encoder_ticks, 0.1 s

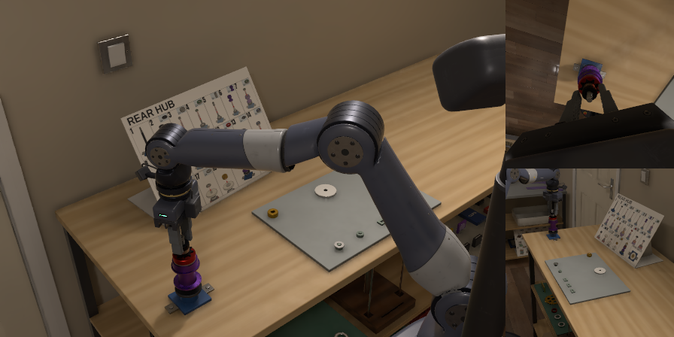R joints -35 42 55 0 84 1, 510 318 162, -1 0 -100, 56 -83 0, 35. Torso joints 426. Base. Camera -348 741 938, 69 -49 -54, -60 -80 -4
1649,2522,2670,2050,3003,2058,35,426,0,0,2048

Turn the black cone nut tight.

1649,2521,2672,2050,3000,1751,35,426,0,0,2048
